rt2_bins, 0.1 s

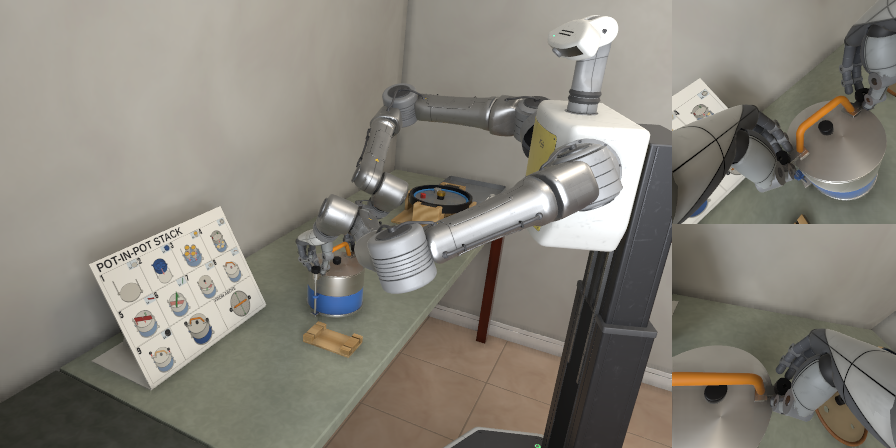R 550 -166 143, 12 8 -99, 51 -86 0, 32, tips 14 25 134, 26 73 135, 6 74 136, -11 43 70. L 627 -12 145, -9 -12 -99, -76 65 -1, 21, tips 16 -35 133, 25 -69 134, 6 -75 134, -11 -44 66. Base. Camera 439 1290 822, 10 -92 -39, -99 -13 4

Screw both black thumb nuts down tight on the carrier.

0 126 129 128 127 127 123 171 128 128 128 128 128 128 128 129 128 128 128 128 128 128 131 128 128 128 202 128 128 128 128 128 128 128 129 128 128 128 128 128 128 128
